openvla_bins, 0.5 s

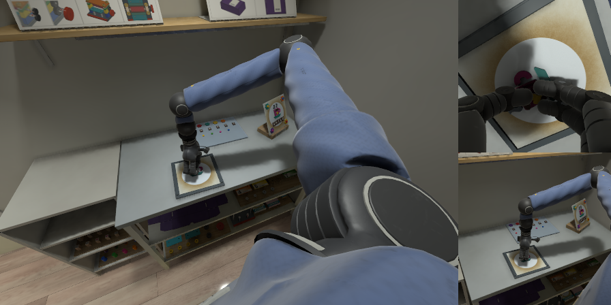R -172 86 872, 1 73 68, -21 67 -71, 3, tips 0 -14 159, 15 7 159, -15 15 161. Camera 1491, 0 -72 -69

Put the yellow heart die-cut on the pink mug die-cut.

128 131 131 129 128 127 9 128 125 128 128 129 128 128 132 130
